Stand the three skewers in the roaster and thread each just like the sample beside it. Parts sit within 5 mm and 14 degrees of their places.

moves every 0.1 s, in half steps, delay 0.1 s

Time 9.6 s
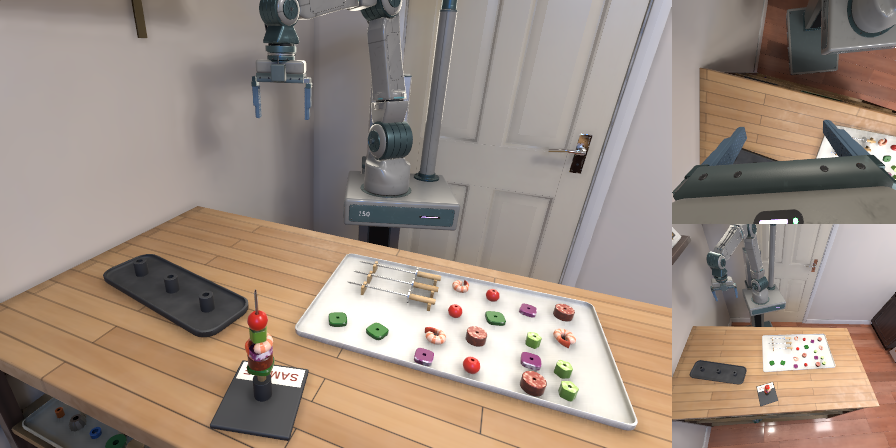C525 R467543490500600500600500494110e528472552

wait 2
R501498496500498502500
R503494490502496504500
R506490483505494505500e510498485
R509486477505492507500e515496478
R512484470505490509500e519496473
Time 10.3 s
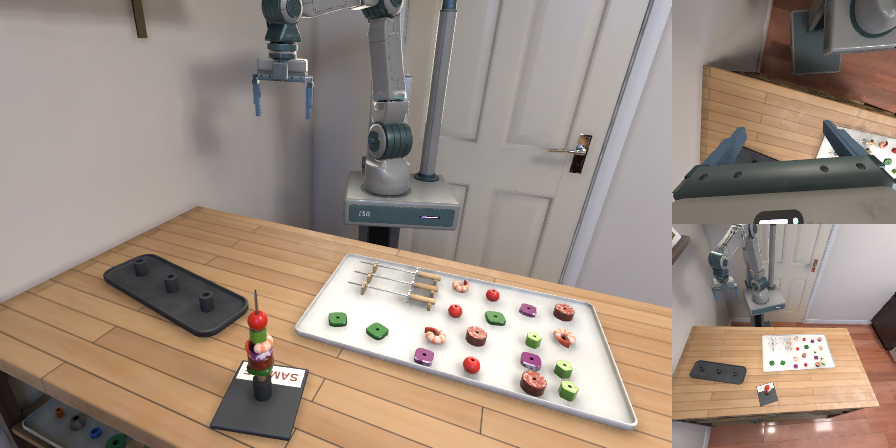C525 R468542488497600502600503497110e528472551

R514484464507488511500e520496467
R519484455510486513500e521498461
R524486447512484513500
R527488442514482512500
R530492434516480514500
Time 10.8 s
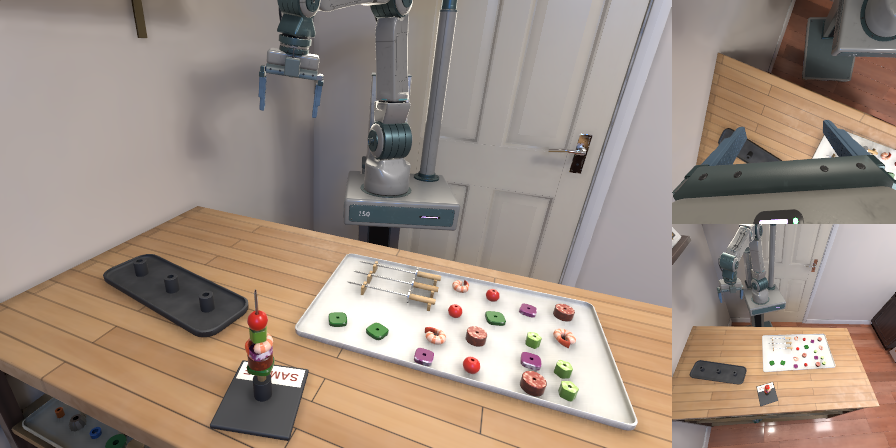C525 R472538477486599509599513509110e534471542

R535500427516478514500e520504437
R541510422518476512500e516508436
R543520420517474510500e512512430
R546530416519472508500e511516424
R552540413521472504500e506520421
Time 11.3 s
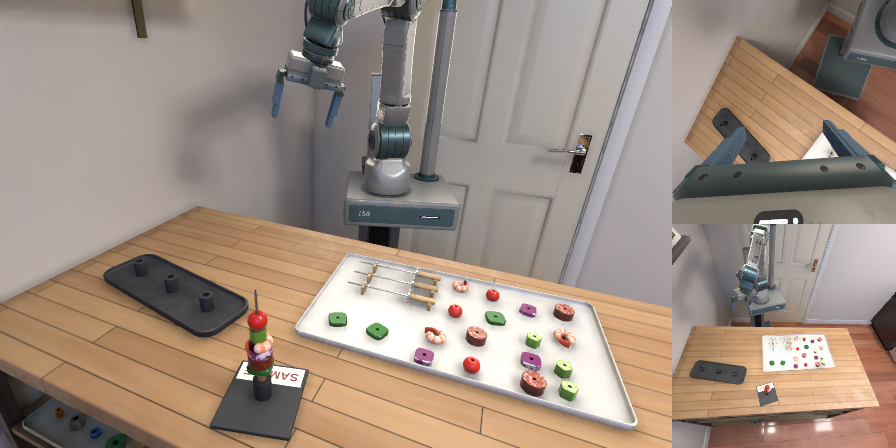C525 R482540458473594519593520532110e539473526

R554552413520470502500e498524418
R556562415520470498500e492530420
R560570418519470494500e486534421
R561576424519470492500e478538422
R564580430517472488500e471540427
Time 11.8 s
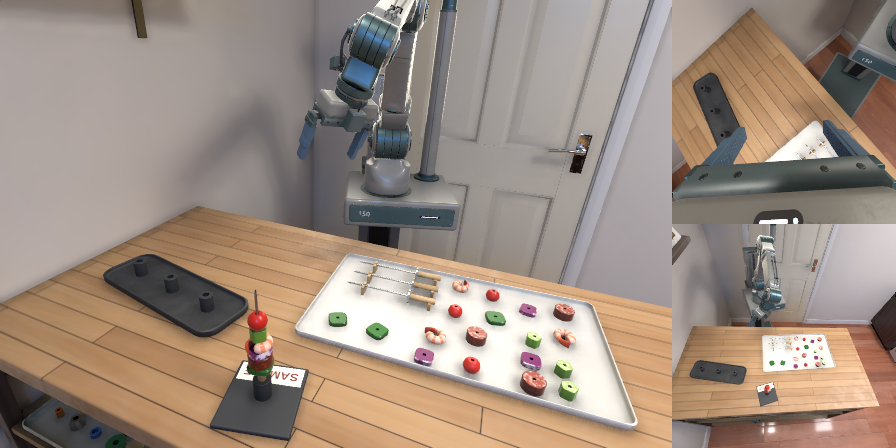C525 R497555437468590528581511558110e538480505

R565582436514472482500e465544432
R565580442511474478500e460546434
R566578448511476476500e454548439
R565570452509478473500e449550446
R563562456505480471500e446552454
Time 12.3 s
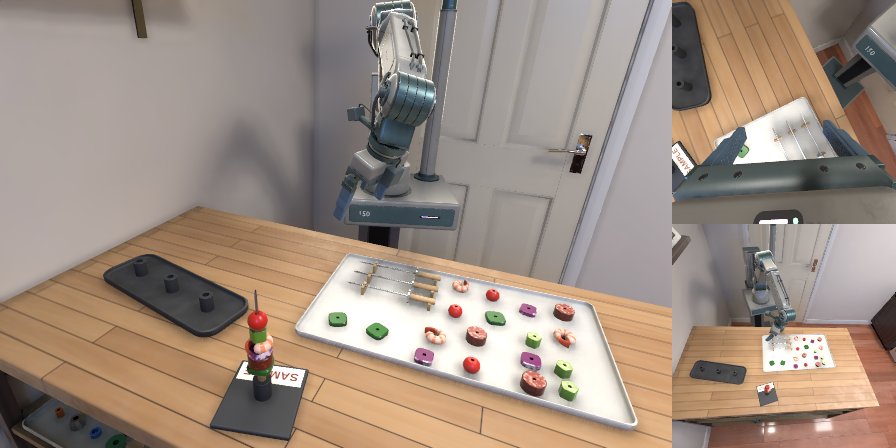C525 R514575422475591533565490575110e529491487

R560550462502482469500e443550463
R556540467500484468500e442550467
R550528468498488466500e440550473
R544520468498490466500e441550479
R537508471496492468500e444546485
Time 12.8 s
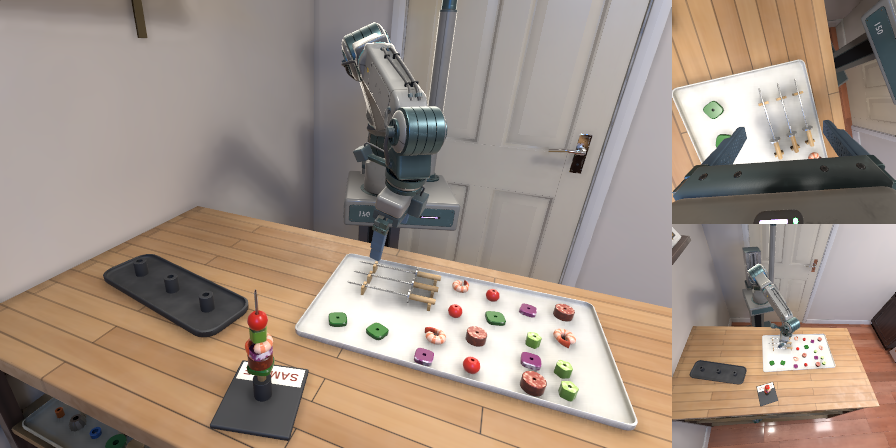C525 R528585412497595532549473583110e515504477

R529500474494494468500e444544491
R521494477492496471500e447540496
R513488478493498473500e451538498
R510484481493500475500e456534499
R506484483493500477500e460532503
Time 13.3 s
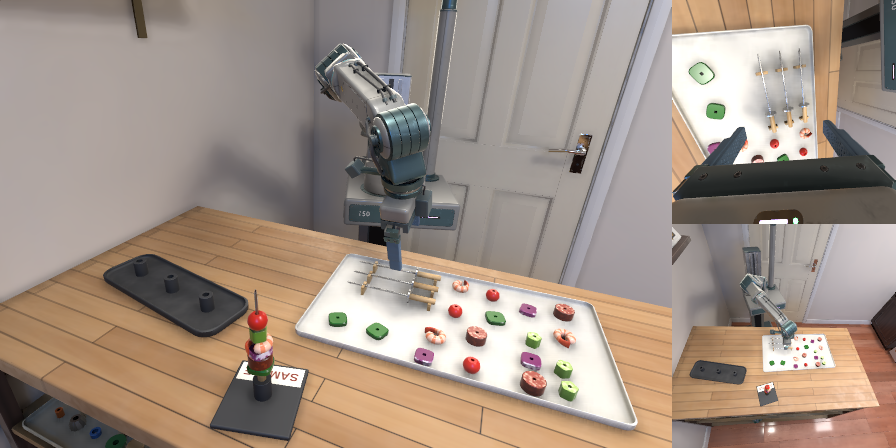C525 R534584406520594528537467586110e502515474

R502484486494500481500e466528504
R499484488494502485500e472524503
R499486490494502487500e476518505
R497490492497502490500e482514504
R498492496497500494500
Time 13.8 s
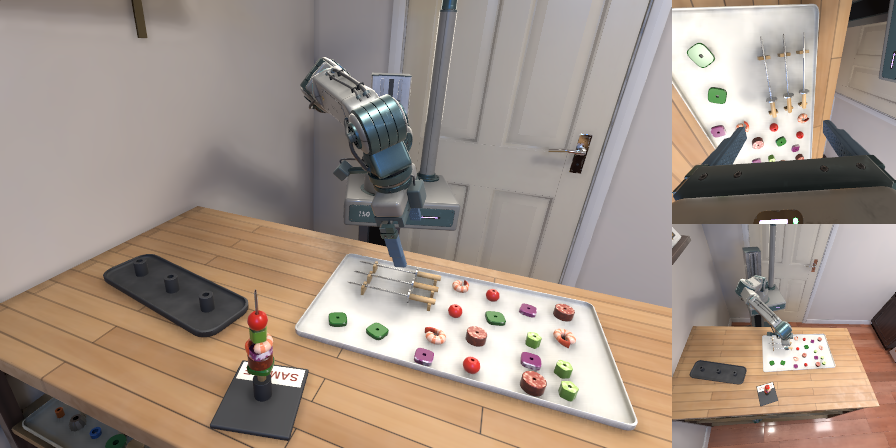C525 R534580403534591523533466588110e494522475

R500496498
R500498500500500498500
R500500500
hold
hold
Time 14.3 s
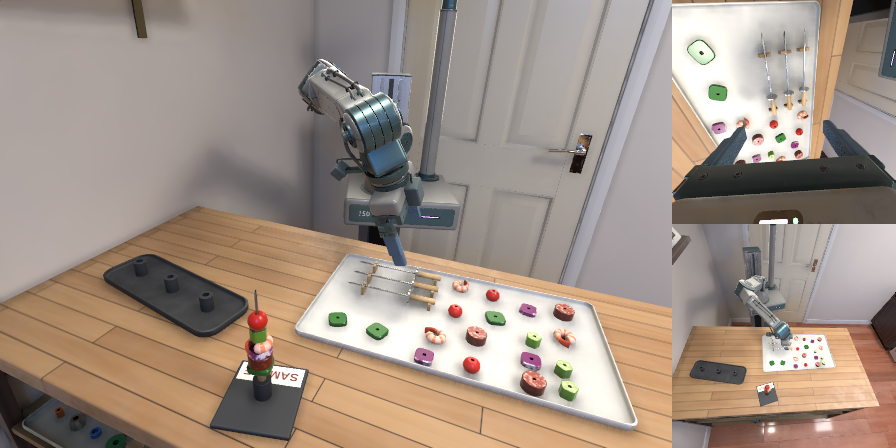C525 R534580402536591522532466588110e492523475

R500512502500500500490
R498526502500500500460
R493552505
R491572507500500500463
R489586509
R491584507500500500489e479536496
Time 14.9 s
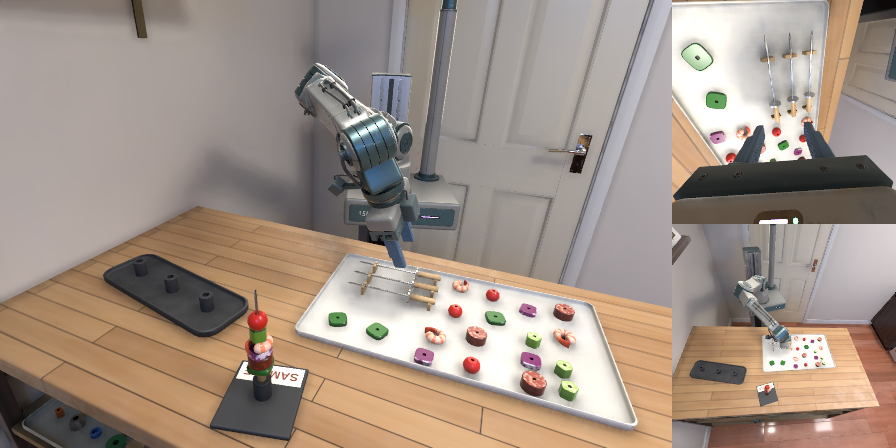C525 R533589403536591522532465588041e490526475

R493564505e482532498
R495540505
R498516502
hold
hold
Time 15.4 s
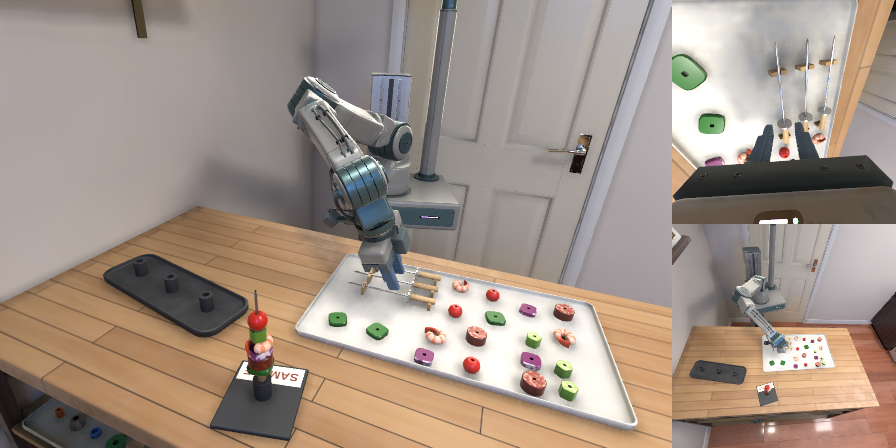C525 R531603405536591522532465588030e486532474

R500500500
R500500500500498500493
R500506502
R503514506500500500485
R503528510
R503536512
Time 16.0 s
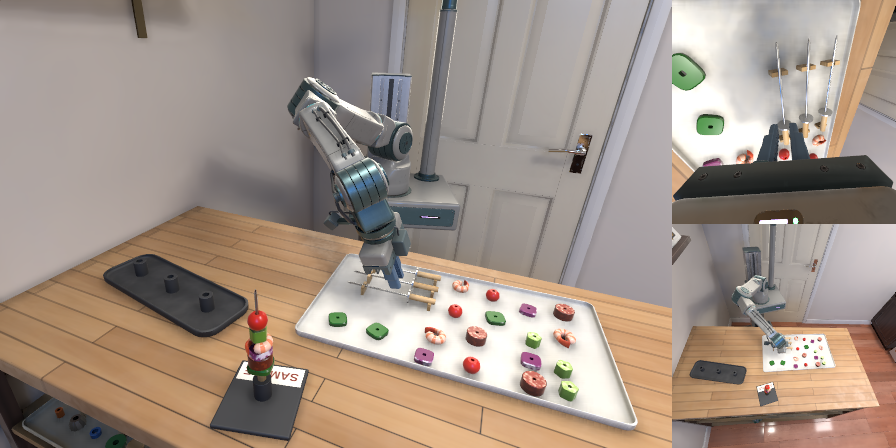C525 R532604405536591523532465588015e486532474

R504540514
R504536514
R503530512
R503522506
hold
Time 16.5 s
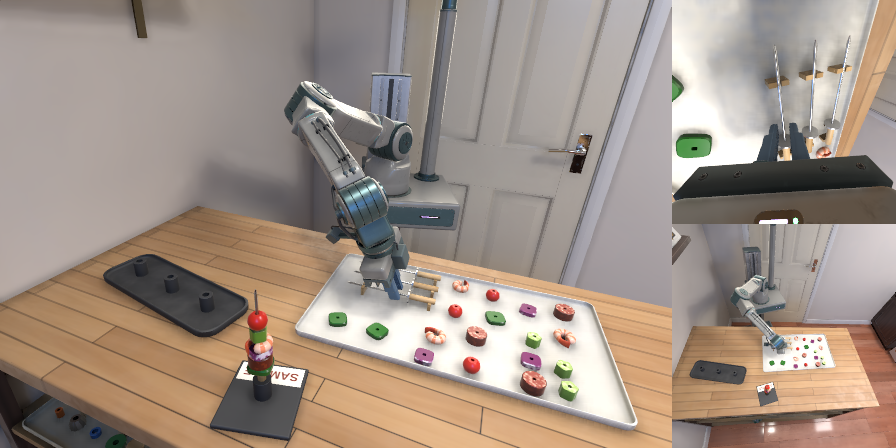C525 R533613408536591522532465588015e484535475

R500504502
R500500502500500500485
hold
hold
hold
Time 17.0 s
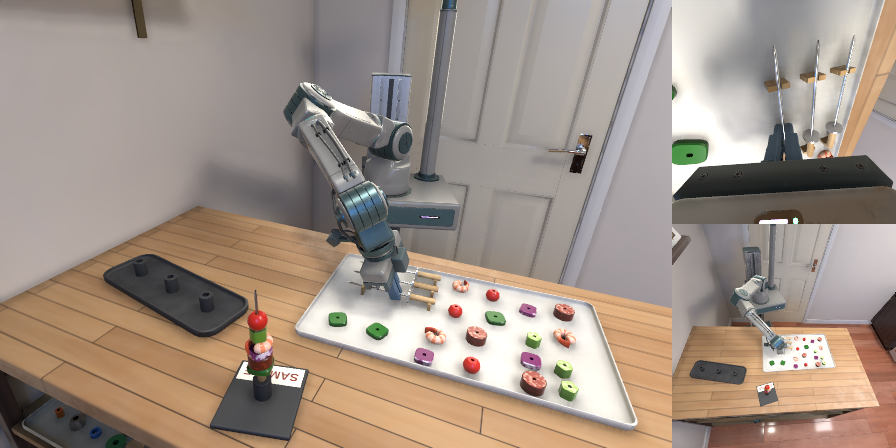C525 R533615409536591522532465588003e484535475

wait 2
R500488500
R496470500
R480444502
R460426505500500502500e491470525
R434422508500500504500
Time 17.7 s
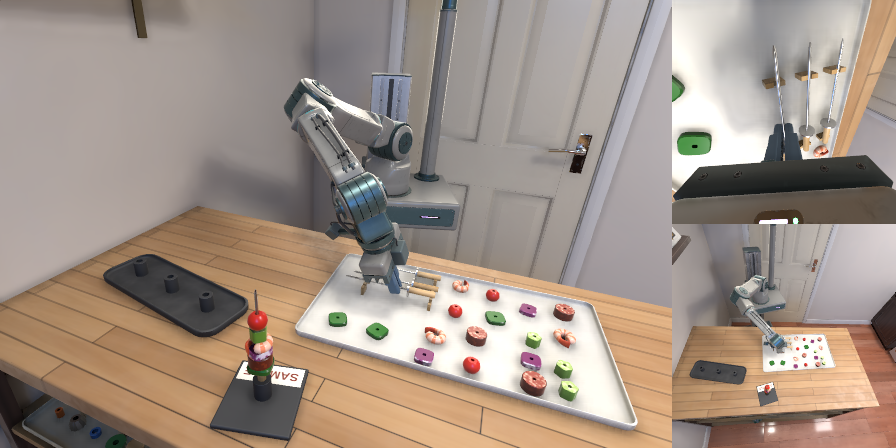C525 R531609409536591522532465588003e484532476

R413430511503498510500
R399444514505496522500
R395458515508496531500
R395470515509496539500e517470504
R393476515511494541500e518478498
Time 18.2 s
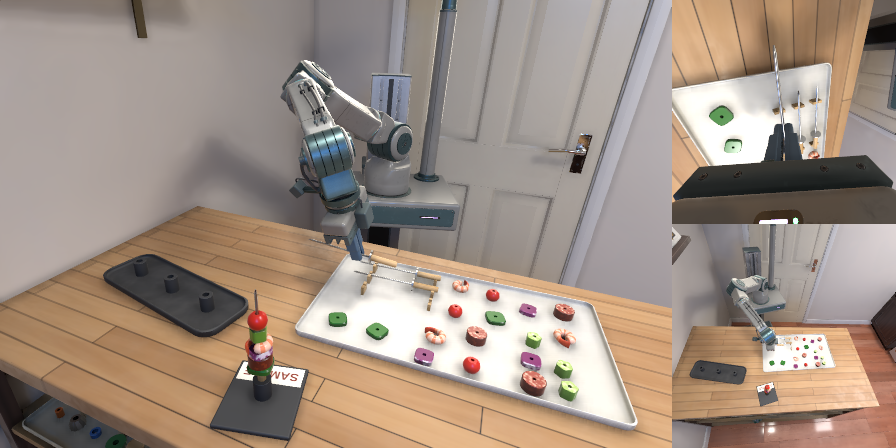C525 R510593411523594525535468588003e483523482

R391478515511494541500e516482498
R391478515509494541500e516484496
R391480513509494541500e514488496
R391482513509494541500e511492495
R389484514509494541500e509496495
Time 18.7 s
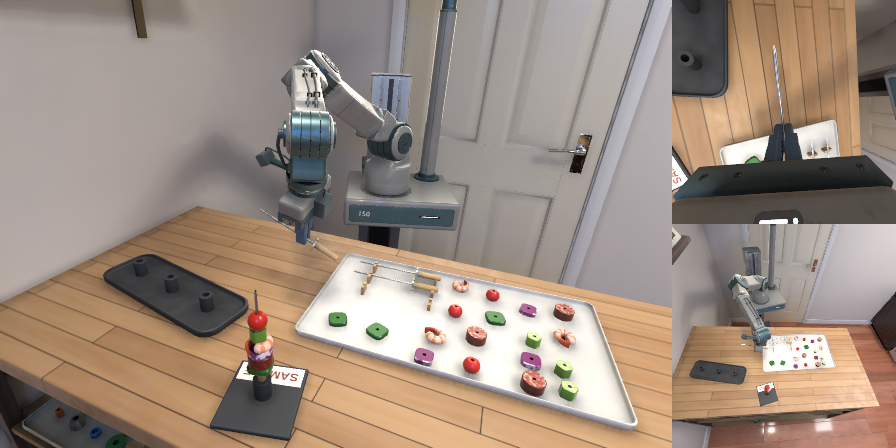C525 R482587415489594533541474587003e487518482

R389486516509494543500e507498495
R391486513511494543500e505504495
R391486513511494541500
R391490511509494541500
R391492513509494541500
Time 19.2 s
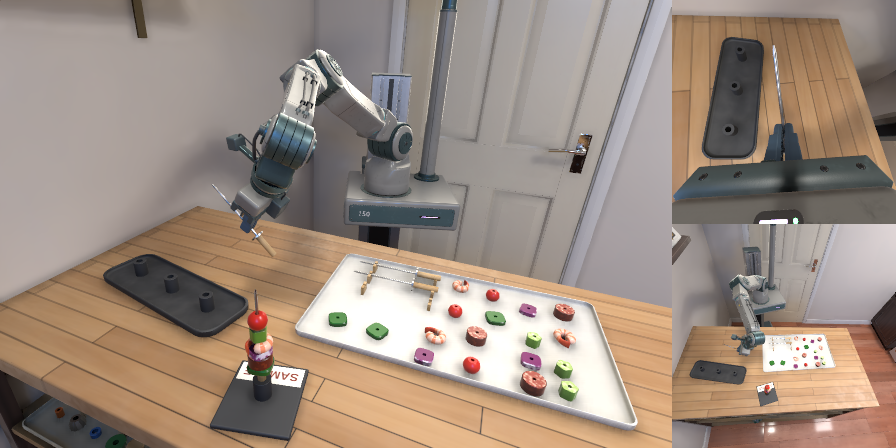C525 R454583418456581539545482587003e488519481

R393494513509494541500
R393496511509494541500e491522491
R393500511509492541500e487528492
R393502513511492541500e487534490
R395506511511494541500e488542487
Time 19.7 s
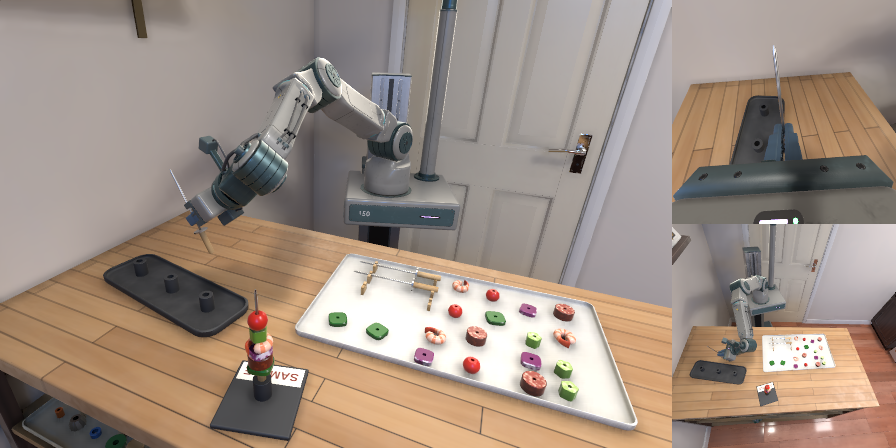C525 R427582421429557542546491589003e487523479

R397508511509494539500e486546486
R401514510508494535500e482554486
R408516509505494528500
R430516507504496518500
R454514506
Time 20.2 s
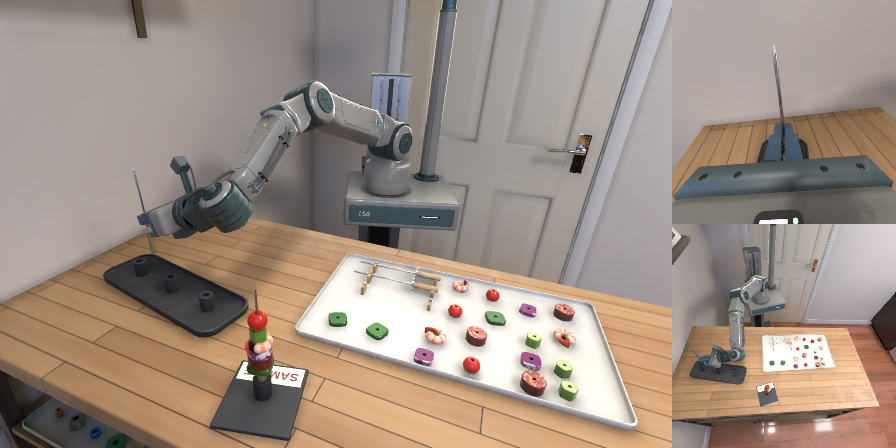C525 R401584424414529542543499590003e483535476

R480508502
R494504501
hold
hold
R500508500
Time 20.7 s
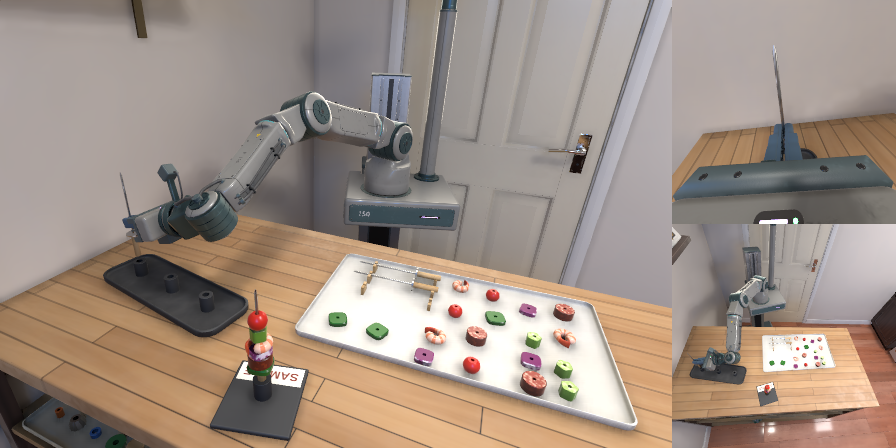C525 R395586425413526541543499590003e482539475

R498514502
R498516502
R500512502
R500514500
R500516500
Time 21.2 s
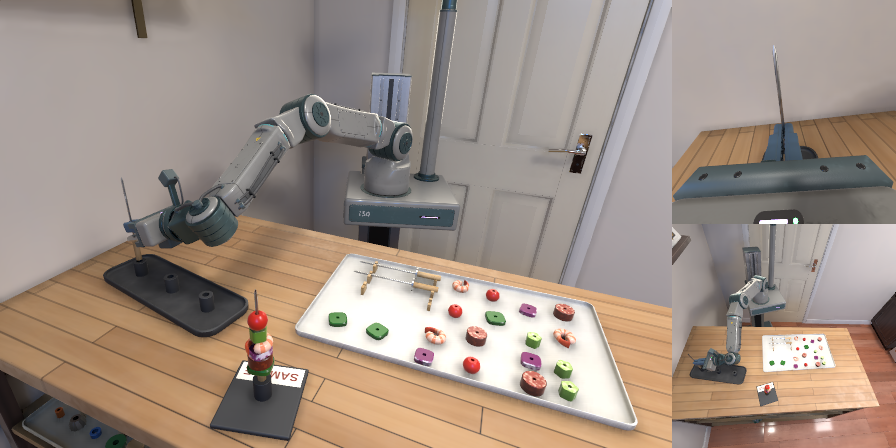C525 R395589425413526541543499590003e481541475

R500522500
R500522500
R502524500
R500522500
R500520500
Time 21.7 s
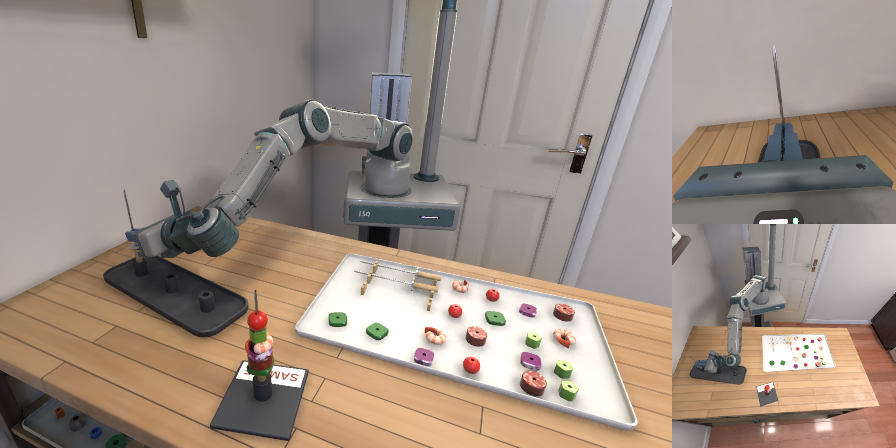C525 R395594425413526541543499590003e481544474

R500514500
R502510500
R502506500
hold
hold
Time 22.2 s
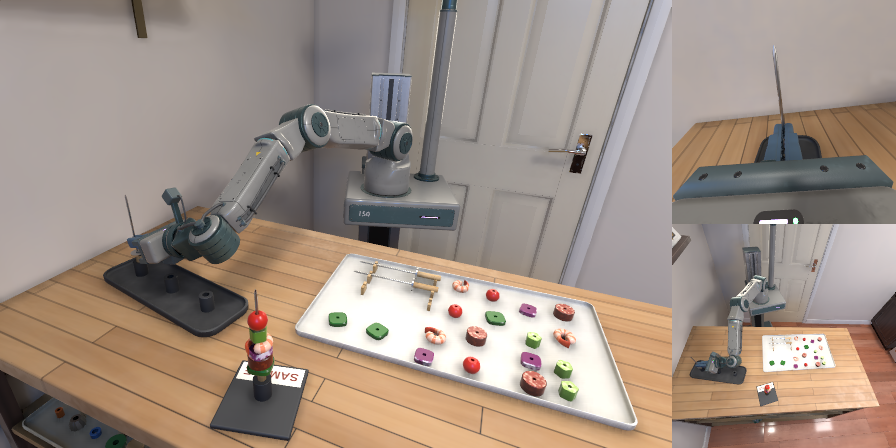C525 R395597425413526541543499590003e481546473

hold
R500500500500500500523
hold
hold
hold
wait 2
